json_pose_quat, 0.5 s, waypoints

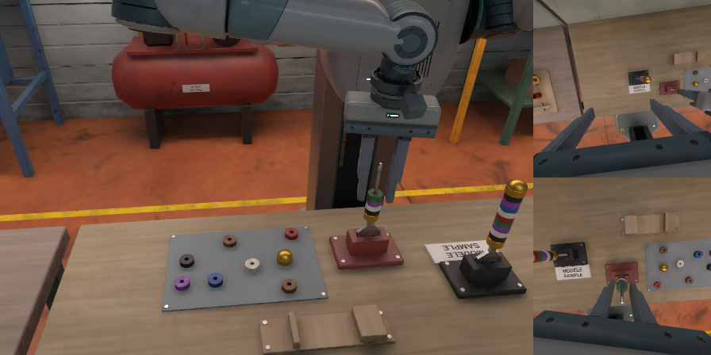R 490 -166 896, 0 0 -100, -25 -97 0, 34. L 533 112 1103, 0 0 -100, 0 -100 0, 128. Camera 1049 -417 1333, -81 10 -57, 13 99 0
{"right": {"position": [0.490, -0.166, 0.896], "rotation": [0.002, 0.992, -0.126, -0.001], "gripper": 0.034}, "left": {"position": [0.533, 0.112, 1.103], "rotation": [0.001, -1.000, 0.000, 0.001], "gripper": 0.128}}

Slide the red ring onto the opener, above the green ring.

{"right": {"position": [0.488, -0.168, 1.002]}}
